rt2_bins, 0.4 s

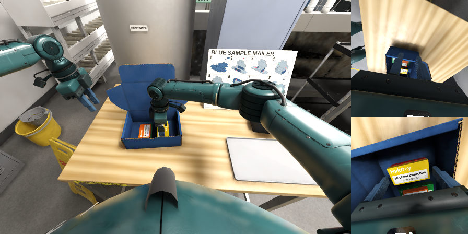R 505 26 844, 0 0 -100, -100 1 0, 109. L 521 275 983, -1 -20 -98, 100 0 -1, 31. Base. Head -4 47. Camera 109 -5 1335, 68 -5 -73, -7 -100 0

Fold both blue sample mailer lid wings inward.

0 131 117 183 137 129 128 33 146 122 151 80 127 128 183 128 128 128 128 128
